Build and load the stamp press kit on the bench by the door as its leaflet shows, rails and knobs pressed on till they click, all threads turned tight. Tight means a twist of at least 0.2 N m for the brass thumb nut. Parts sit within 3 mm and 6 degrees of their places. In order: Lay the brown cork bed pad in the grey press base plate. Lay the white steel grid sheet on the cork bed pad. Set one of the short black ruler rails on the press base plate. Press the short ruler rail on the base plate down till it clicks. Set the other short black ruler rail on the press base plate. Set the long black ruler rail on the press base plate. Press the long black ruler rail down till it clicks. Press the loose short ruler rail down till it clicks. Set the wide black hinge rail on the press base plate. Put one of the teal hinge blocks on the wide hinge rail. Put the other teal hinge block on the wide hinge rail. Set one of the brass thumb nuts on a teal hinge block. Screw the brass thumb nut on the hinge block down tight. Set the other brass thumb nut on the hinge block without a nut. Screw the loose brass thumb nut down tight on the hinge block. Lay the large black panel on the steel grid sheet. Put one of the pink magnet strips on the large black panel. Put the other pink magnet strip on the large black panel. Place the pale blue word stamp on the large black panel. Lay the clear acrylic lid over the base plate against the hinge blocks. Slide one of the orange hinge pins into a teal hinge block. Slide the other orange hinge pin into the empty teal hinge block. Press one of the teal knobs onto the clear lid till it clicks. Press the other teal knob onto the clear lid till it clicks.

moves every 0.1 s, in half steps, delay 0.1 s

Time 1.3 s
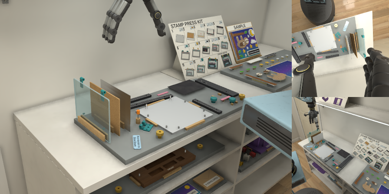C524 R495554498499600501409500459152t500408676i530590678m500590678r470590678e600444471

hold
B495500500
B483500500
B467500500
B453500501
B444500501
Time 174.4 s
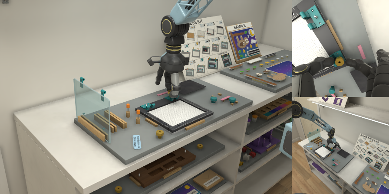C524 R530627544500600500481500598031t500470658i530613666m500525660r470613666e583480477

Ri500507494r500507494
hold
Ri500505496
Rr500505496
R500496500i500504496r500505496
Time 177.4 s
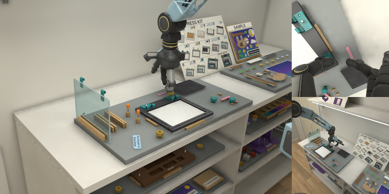C524 R525624551497599511481489598031t500471658i530625657m500526660r470625657e582480475

R533504488
R523504473
R506504465
R488504467t500498502
R473504477
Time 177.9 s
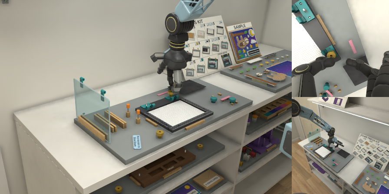C524 R532624549497599511481489598029t500473657i530625657m500526660r470625657e585477474

R465504494
R469504512t500497503
R477504527e483522506
R494506533e489518511
R512506533e502510514
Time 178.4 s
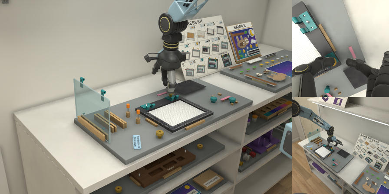C524 R526624549497599511481489598031t500472658i530625657m500526660r470625657e581479473

R527506523t500499501e512498513
R537506505
R533506488t500499501
R523506473
R506506465
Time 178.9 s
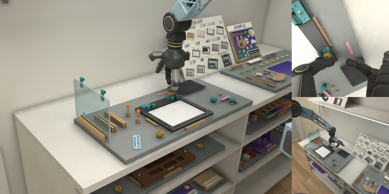C524 R530624553497599510481489598030t500472658i530625657m500526660r470625657e583479475

R487504465
R473504477
R465504494
R467504512t500496502
R477504527
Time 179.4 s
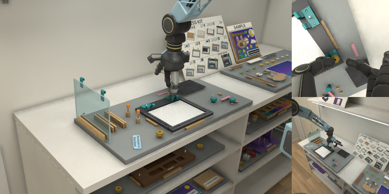C524 R528624547497599511481489598030t500473658i530625657m500526660r470625657e582478472

R494506533
R512506533
R527506521t500500501
R537506505
R535506487t500500501
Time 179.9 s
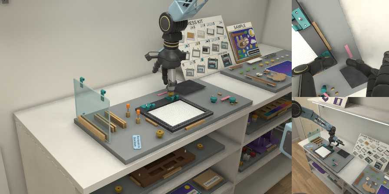C524 R527624553497599510481489598032t500470658i530625657m500526660r470625657e582480475

R523506473t500500502
R506506467
R486504468
R473504477
R465504492t500496502
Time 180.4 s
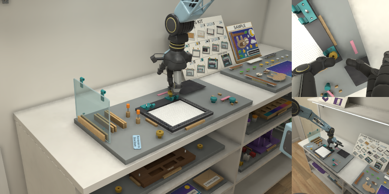C524 R532624549497599511481489598028t500474657i530625657m500526660r470625657e583477472

R467504510
R477506527
R494506533
R514506532
R527506521
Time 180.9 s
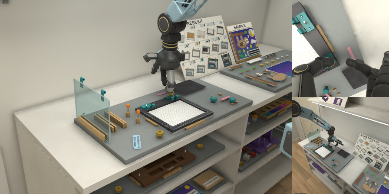C524 R525624550498599510481489598032t500471658i530625657m500526660r470625657e581480474

R533506504
R527506492
Rt500499502
hold
hold
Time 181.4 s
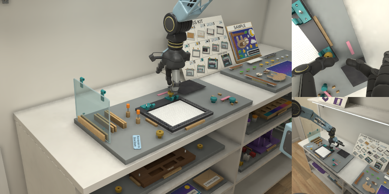C524 R531624552497599511481489598030t500473658i530625657m500526660r470625657e583479475

R508506487
R511506474
R500506468t500497502
R482504472t500496502
R468504486
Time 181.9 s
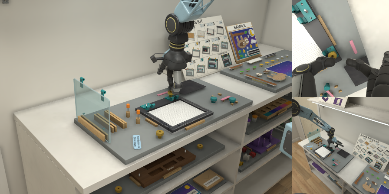C524 R532624549497599511481489598028t500474658i530625657m500526660r470625657e584477473

R464504501t500496502
R472506520t500496502
R486506530
R506506533
R522506529
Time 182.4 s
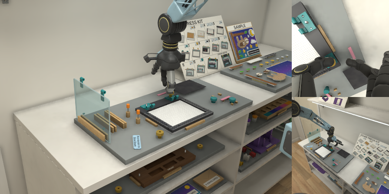C524 R525624549497599511481489598032t500470658i530625657m500526660r470625657e580480473

R534506516t500500501
R536506497t500500501
R528506480t500500501
R516506468t500500502
R498506466
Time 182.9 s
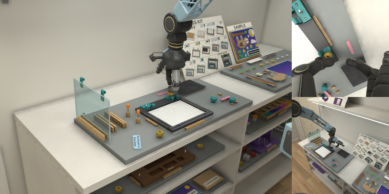C524 R531624552497599511481489598031t500472658i530625657m500526660r470625657e584479475

R480504470
R468504486
R464504503t500497502
R472506520t500497502
R484506530
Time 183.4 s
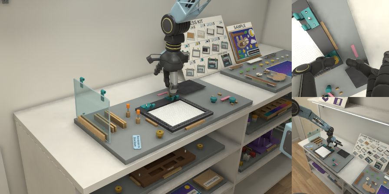C524 R528624547497599511481489598029t500473658i530625657m500526660r470625657e581478472

R504506534t500498501
R520506530
R532506514
R536506497
R527506478
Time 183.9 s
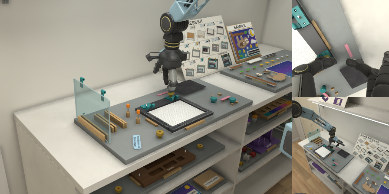C524 R528624553497599510481489598031t500472658i530625657m500526660r470625657e582480475

R516504468
R497504464
R480504470
R468504486
R464504505t500497502
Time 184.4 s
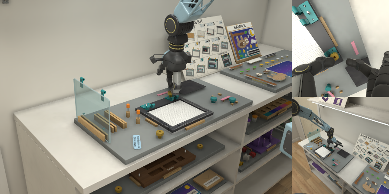C524 R531625548497599511481489598029t500473657i530625657m500526660r470625657e583477472

R473504522
R486506532
R504506534
R520506530
R534506514t500501502
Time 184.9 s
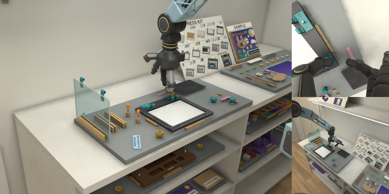C524 R525624551497599510481489598032t500470658i530625657m500526660r470625657e581481474

R538506497
R530506480
R516504468t500499502
R496504466
R480504470t500497502
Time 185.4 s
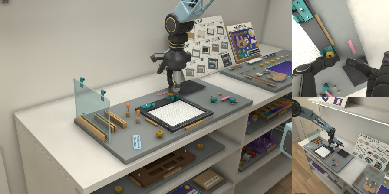C524 R532625550497599511481489598028t500474658i530625657m500526660r470625657e584478474

R468504486t500496501
R464504503
R472504520t500496501
R486504530t500497501
R506504533
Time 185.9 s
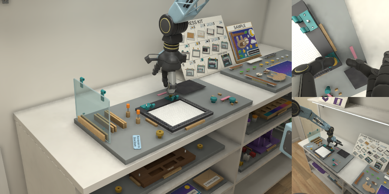C524 R526625548497599511481489598031t500471658i530625657m500526660r470625657e581479473

R520504530
R530506512t500500501
R532504496t500501501
R521504491
R509504495
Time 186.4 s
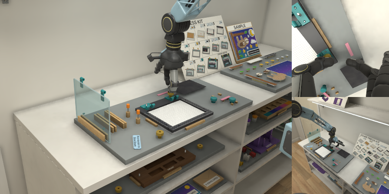C524 R530625552497599511481489598031t500472658i530625657m500526660r470625657e583480475

hold
Rt500499501
R502504500
R502500500
R500490502
R499488490498500500500
R496490470490500499500
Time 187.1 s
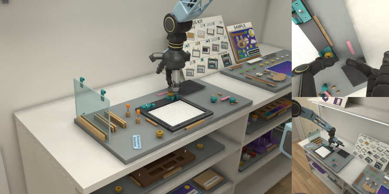C524 R531624552497599511481489598030t500472658i530625657m500526660r470625657e584479475

R498500456486500498500t500500499
R497504460486500498500
R498506470490500497500
R498508486
R502510498
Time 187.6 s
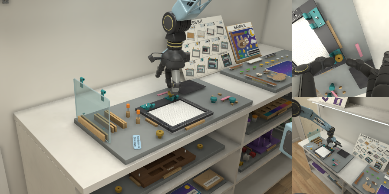C524 R530624544499600502481498598031t500472658i530625657m500526660r470625657e584478475

R500510502
R502508500
R500504500
hold
hold
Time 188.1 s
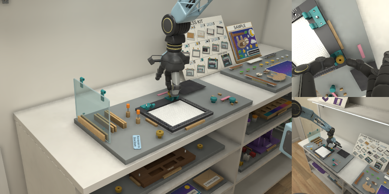C524 R530626543499600501481499598031t500472658i530625657m500526660r470625657e584479475

hold
Rt500503500m500496499
Rt500505500m500494499
Rm500495500
Rt500504500m500495500
Rt500503500m500495500
Rt500503500m500495500
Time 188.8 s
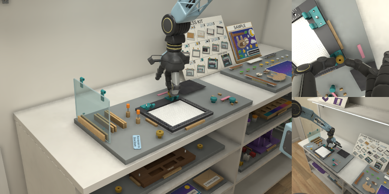C524 R530626543499600501481499598021t500476658i530625657m500520660r470625657e584479475

Rt500503500m500495500
Rt500501500m500501500
Rt500505497i500497503m500491495r500497503
Rt500511494i500493506m500482489r500493506
Rt500515490i500493506m500474483
Rt500515491i500492506r500492506
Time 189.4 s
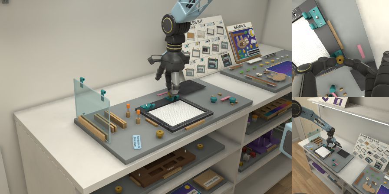C524 R530626543499600501481499598016t500478658i530623659m500518660r470623659e584479475

Rt500516490i500492506m500473483r500492506
Ri500492506r500492506
Ri500492505r500492505
Ri500492505r500492505
Ri500492505r500492505
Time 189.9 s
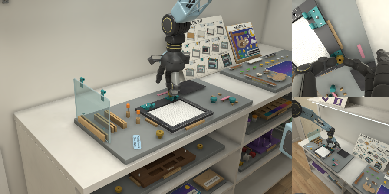C524 R530626543499600501481499598016t500478658i530611668m500518660r470611668e584479475

R500500500500502500500i500492505r500492505
R500500500500516500500i500493504r500492504
R502500500500530500500
R502500500500540500500
R500500500500542500500i500498501r500496502
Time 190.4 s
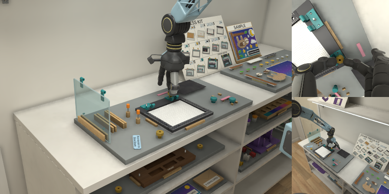C524 R530626543499600501491499600016t500478658i530600674m500518661r470599675e583479475

R500500500500542500500
R500500500500542500500
R500500500500542500500
R500500500500542500500
R500500500500542500500
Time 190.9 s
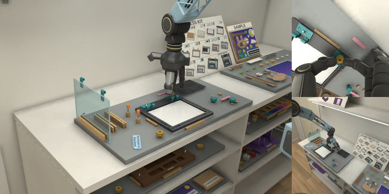C524 R530626543499600501524500597016t500478658i530598675m500517661r470595676e579480471

R500500500500542500500
R500500500500542500500
R500500500500542500500
R500500500502542500500
R500500500502542500500
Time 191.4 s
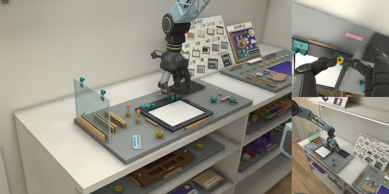C524 R530626543499600500560500580016t500478658i530598675m500517661r470595677e576481468

R500500500500542500500
R500500500500542500500
R500500500500542500500
R500500500500542500500
R500500500500542500500
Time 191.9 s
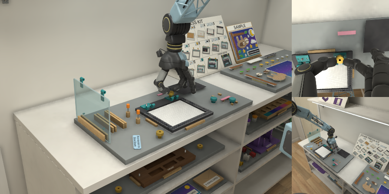C524 R530626543499600501585500553015t500478658i530598675m500517660r470595677e572482464

R500500500500542500500
R500500500500542500500
R500500500500542500500
R500500500500542500500
R500498500500542498500
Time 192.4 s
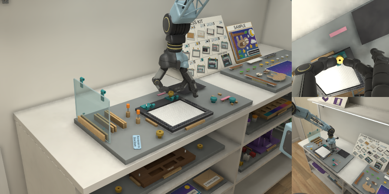C524 R530626543499600501597501523015t500478658i530598675m500517660r470595677e569484461

R500498500500542500500
R500498500500544500500
R500498500500544500500
R498498502500542500500
R498498502500532500500
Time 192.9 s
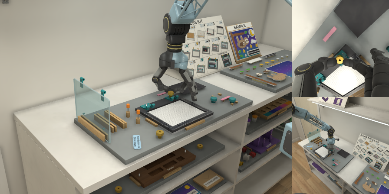C524 R530626543499600500599501484015t500478658i530598675m500517660r470595677e565486458

R500498502500522500500
R500498502500516500500e489508489
R500500500500498500500e500500500
hold
hold
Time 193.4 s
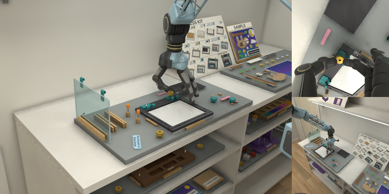C524 R530626543499600500594501467015t500479658i530598675m500517661r470595677e563487456

hold
hold
R500500500500506500500
R500500500500512500500
R500500500500510500500
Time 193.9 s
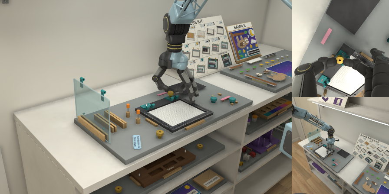C524 R530626543499600500595501470015t500479658i530598675m500517661r470595677e564487456

R500500500500506500500
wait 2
Rt500512493i500499500m500479488
Rt500504498m500492497
Rt500499500i500501500m500500501
Ri500501500m500501500
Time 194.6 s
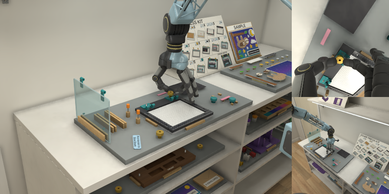C524 R530626543499600500594501466015t500478659i530597675m500517661r470595677e563487456

Rt500499500
Rt500498500m500502500
Rt500496500m500504500
Rt500496500i500511494m500506500r500512493
Ri500518488r500517491
Rt500499499i500518488m500503499r500521487
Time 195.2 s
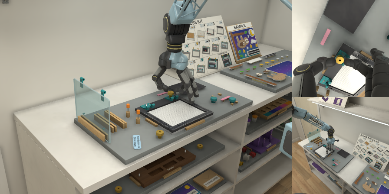C524 R530626543499600500594501465022t500475658i530600675m500521661r470596676e563487456

Ri500514489m500501499r500516489
Ri500511491r500513490
Rr500509493
R502494500i500505496r500506495
R502488500
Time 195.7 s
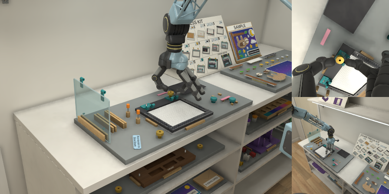C524 R530626543499600500593501465026t500474657i530621660m500523660r470620661e563487456

R500484500500498500500
R500486500r500501499
R500490502
hold
hold
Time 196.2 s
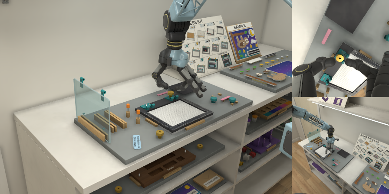C524 R530623543499600500594501465026t500474657i530625657m500523660r470624657e564485455

hold
R500492498500496500500t500498501m500502500
R499482494500490500500t500496501m500504500
R498474482500476500500
R494474471500460500500t500497500
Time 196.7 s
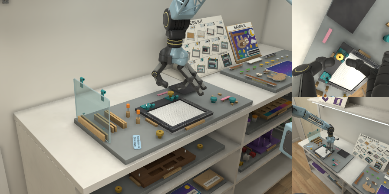C524 R530621543499600500595501468028t500473658i530625657m500525660r470624657e565484455

R492480455500436500500
R489486445500420500500
R490494437500410500500
R488496435500406500500
R487500433498402498500
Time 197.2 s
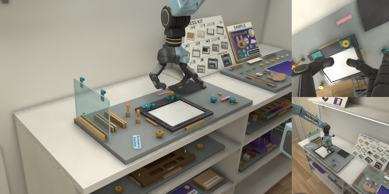C524 R528617530499600501595501531033t500470658i530625657m500527660r470624657e572475452

R487500433498402498500
R487500433500404500500
R489498433500404500500
R489498433500404500500
R487500433498404500500
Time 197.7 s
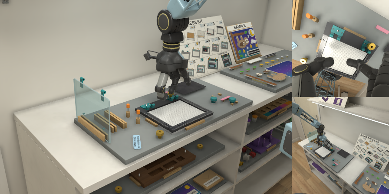C524 R525617513500600501539499592033t500470658i530625657m500527660r470624657e579468450

R487502433498404500500
R487500433498404500500
R488500435500404500500
R490500435500404498500
R489500433498404500500
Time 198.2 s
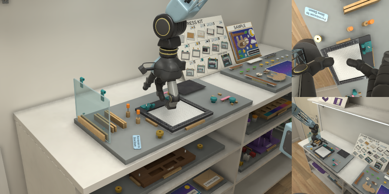C524 R522617496499600501457499590033t500470658i530625657m500527660r470624657e585463451

R487502433498404500500
R488504435498404500500
R488506437500406500500
R491518443500416500500
R494532452498432500500
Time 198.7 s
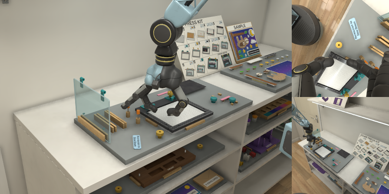C524 R518618480499600501404499529033t500470658i530625657m500527660r470624657e589461452

R494544467498452500500
R497546480498470500500
R499538490500486500500
R501526496
R500512500
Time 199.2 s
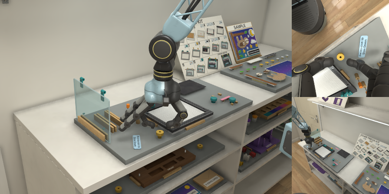C524 R517628474500600500400500497033t500470658i530625657m500527660r470624657e585466456

hold
hold
R500500500
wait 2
R500506500
R500512500
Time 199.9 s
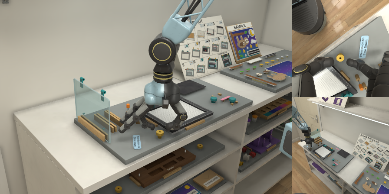C524 R517629474499600500400499498033t500470658i530625657m500527660r470624657e584467456

R500520498
R500522498
R500518500
R500512502
R500506500500502500500
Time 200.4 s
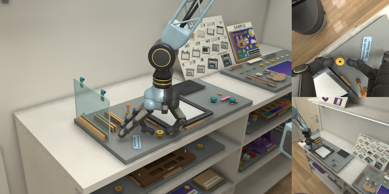C524 R517633474500600500400500497033t500470658i530625657m500527660r470624657e581469457

hold
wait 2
Rt500503500m500498500
R502498502t500507500m500495500
Rt500506500
Rm500495500
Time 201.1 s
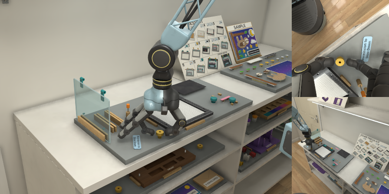C524 R517634473500600500400500498030t500472658i530625657m500526660r470624657e581470457

Rt500502500m500495500
Rt500502500m500495500
Rt500499499i500499501m500498499r500499501
Ri500496503r500494505
Rt500502499i500495505m500496498r500493506
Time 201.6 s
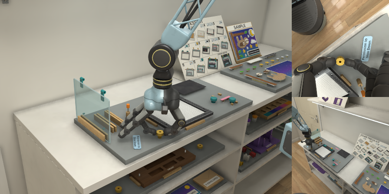C524 R517634474500600500400500498021t500476658i530625657m500521661r470624657e581470457

Ri500495505r500492506
Ri500493506m500497499r500493506
Ri500495504r500493505
Ri500498502
Rr500497502
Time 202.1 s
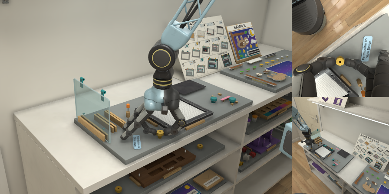C524 R517634474500600500400500498021t500476658i530616664m500520660r470615665e581470457

hold
hold
R500496500
R500490502r500499501
R501474506
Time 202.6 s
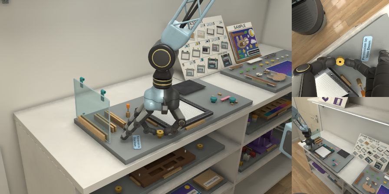C524 R517633474500600500400500498021t500476658i530617664m500520660r470612667e581470457

R500456512
R492444531
R487442554500502500500i500499500r500501499
R479454585500506500500
R475468606500506500500i500498501e505516538
